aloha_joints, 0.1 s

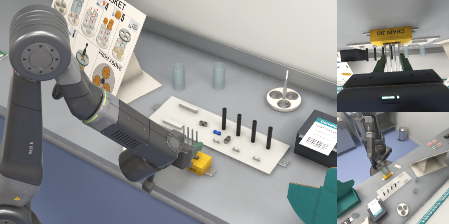R joints 67 27 111 104 39 -133, 373 -353 75, 81 -34 -48, 39 92 0, 41. Torso joints 422. Camera -610 -530 1062, 73 17 -66, 20 -98 -3
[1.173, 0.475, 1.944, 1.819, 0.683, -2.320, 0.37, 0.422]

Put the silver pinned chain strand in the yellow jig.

[1.177, 0.477, 1.943, 1.809, 0.691, -2.312, 0.28, 0.422]
